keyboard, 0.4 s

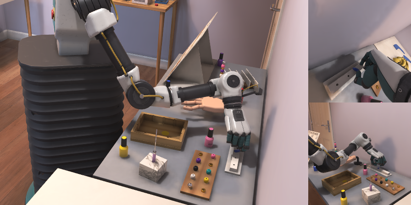R 336 723 981, 1 100 -2, 23 -3 -97, 10, tips 17 29 106, 17 65 108, 6 44 74, -10 40 66, -21 39 60. Camera 761, 4 50 87, 100 -7 0

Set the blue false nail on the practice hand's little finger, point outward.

> d1 f6 q2
